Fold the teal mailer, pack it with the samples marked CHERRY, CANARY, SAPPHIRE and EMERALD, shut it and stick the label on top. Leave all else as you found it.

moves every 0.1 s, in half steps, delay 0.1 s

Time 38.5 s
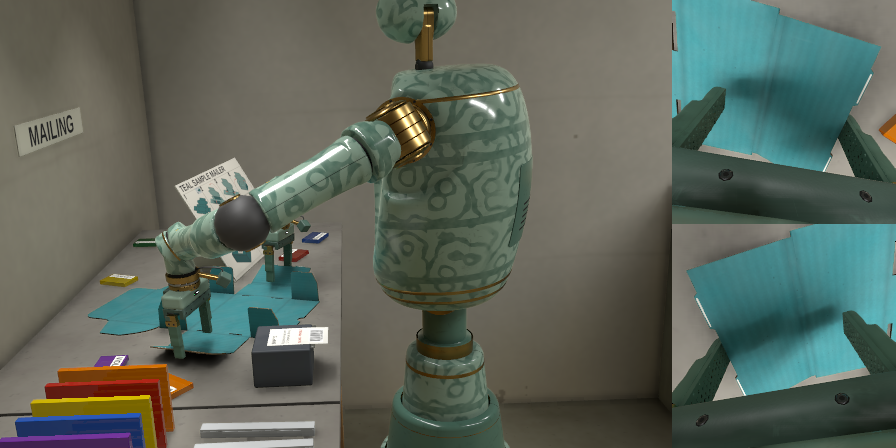C516 R456658692497600494467494406103e517583731 L417656590503600506467507406102e457578532

R492464470490500502487 L511464530508500496488
R491466464490498502500 L513466534510502498500
R489470463490498502500 L513470534510502498500
R494482476493500502500 L508482522507500498500
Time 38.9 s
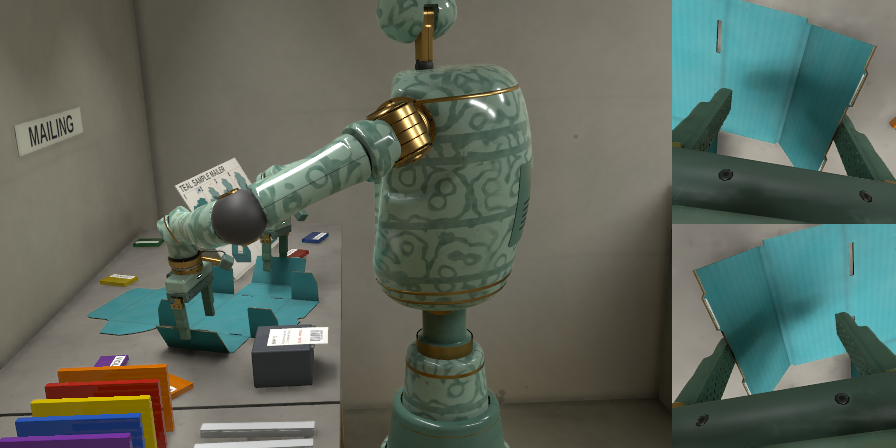C516 R454650686496599489467488406090e515579731 L420647596504599511467512406091e456575532

hold
L503498503
hold
hold
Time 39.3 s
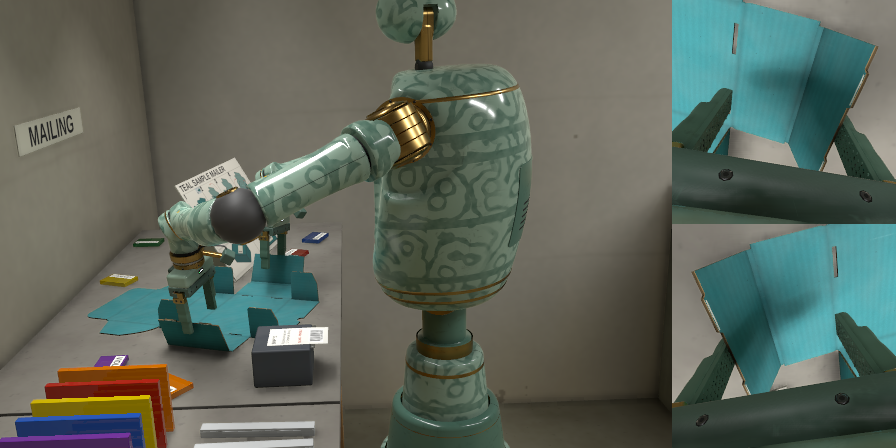C516 R454649685495599487467486407090e515579731 L420646597505599513467514407091e455575532

hold
R494480479500500500487 L507480519500500500487
R486460460503500500475 L514460540497500500475
R484454450 L517456548
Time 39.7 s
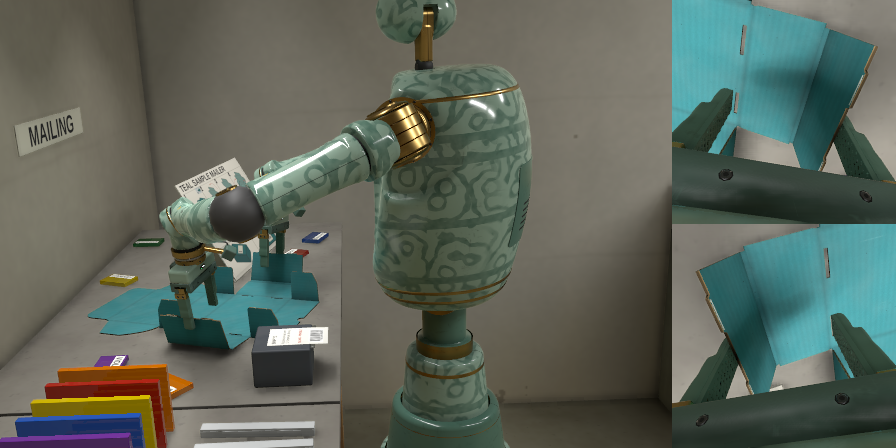C516 R453646682495599488467487406068e514579731 L421644600505599512467513407075e455574532

R484460448499500502490 L517460551501500498489
R482466446496500502500 L519464555506500499500
R482472443493500502494 L522470558507500498494
R479480441489500504500 L522482558511500496500
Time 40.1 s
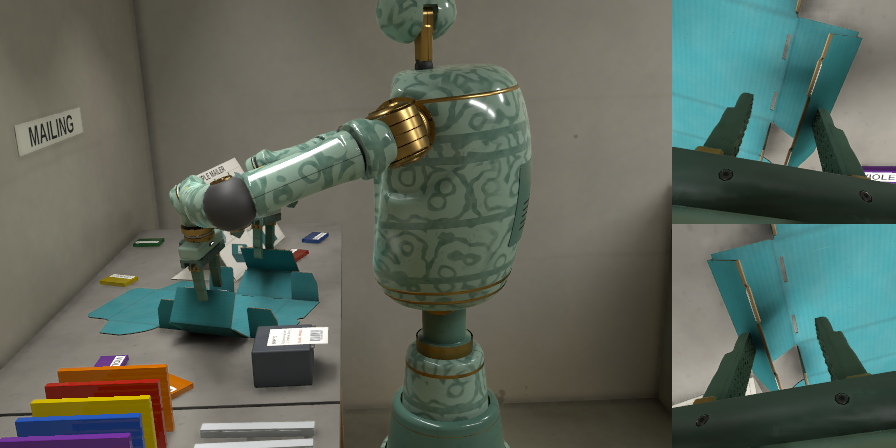C516 R448637669495599486467485407051e505574724 L426635613506599514467515407050e451571540

R479490441486500504500 L521490556512500495500
R482498443488498505500 L521498556512500495500
R483502449489500504500 L519504552511500496500
R490504468492500504500 L513504531508500499500
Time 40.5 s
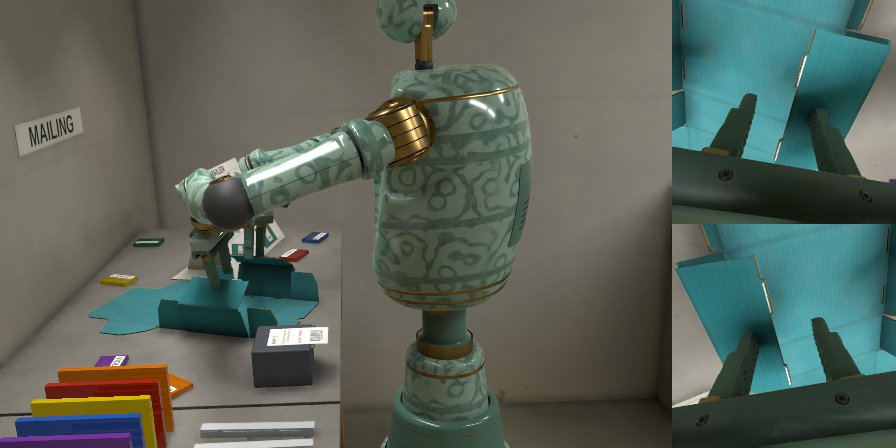C516 R444636656492597477468476408050e502576718 L430634626509597523468524408050e450573546

hold
hold
hold
R513468531507500498500 L488468467493500502500
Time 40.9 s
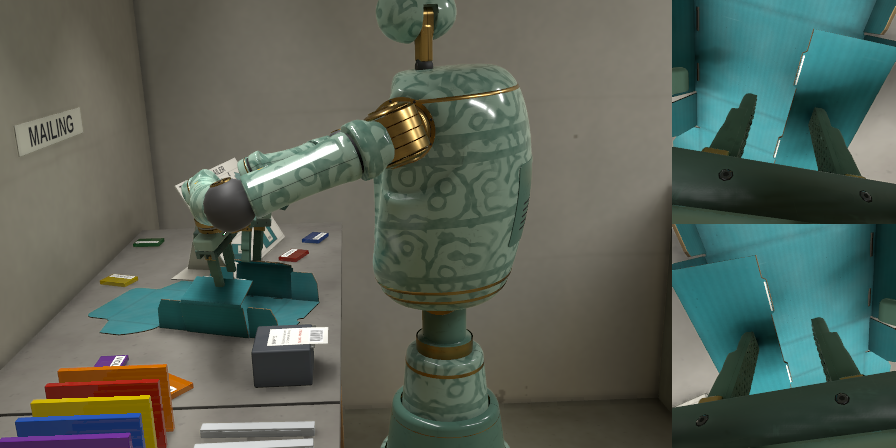C516 R443636655491597476468474409050e502577717 L430634627509597524468526409050e450573546

R524438564515500494510 L477438437486500504511
R528424570515498494500 L475424430485502506500
R530430558514492496512 L480430442486508504504
R531460531511472499500 L494460479491528505500
